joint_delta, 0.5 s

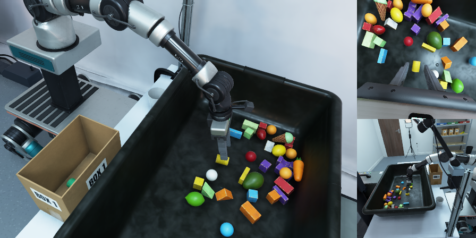R joints 7 72 5 47 0 46 -16, 765 -54 630, 26 4 -96, 16 -99 0, 52. Torso joints 23. Camera 825 -665 1376, -26 64 -72, 90 43 6

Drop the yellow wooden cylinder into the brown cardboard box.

R499563498465500471501500
